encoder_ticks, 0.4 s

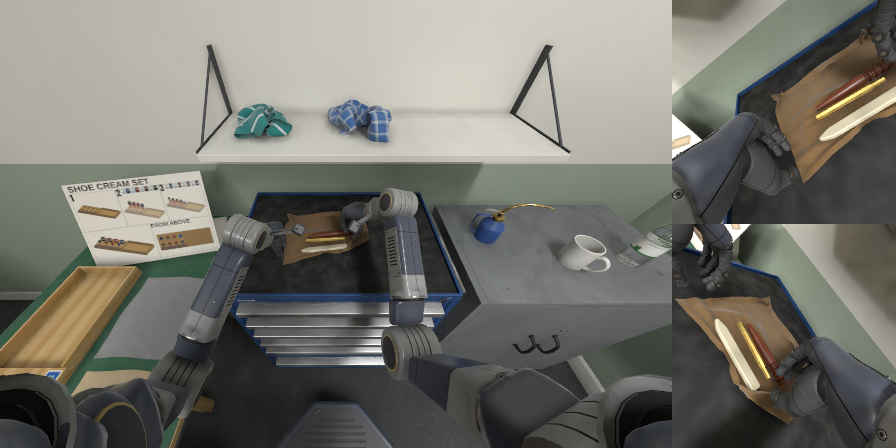R joints -20 39 16 80 12 -82 -31, 593 -45 1020, 6 5 -100, 79 61 8, 19, tips 15 30 124, 21 64 125, 4 64 125, -13 65 121, -28 67 110. L joints 31 30 -47 102 10 -86 29, 535 167 1004, 2 -8 -100, -99 -12 -1, 24, tips 15 -28 124, 21 -66 125, 4 -67 125, -12 -67 121, -27 -69 109. Torso joints 686. Base. Head 0 46. Camera 115 1 1549, 70 0 -72, 0 -100 0
1816,2491,2233,2963,2182,1110,1693,19,15,30,124,21,64,125,4,64,125,-13,65,121,-28,67,110,2406,2393,1515,3204,2161,1071,2381,24,15,-28,124,21,-66,125,4,-67,125,-12,-67,121,-27,-69,109,686,0,0,2048,2049,2568

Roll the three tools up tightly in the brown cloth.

1855,2524,2219,2915,2204,1042,1608,20,15,30,124,21,64,126,4,64,125,-13,65,121,-28,67,110,2360,2411,1496,3183,2096,1032,2439,24,15,-28,124,21,-67,125,5,-67,125,-12,-67,122,-27,-69,109,686,0,0,2048,2050,2568
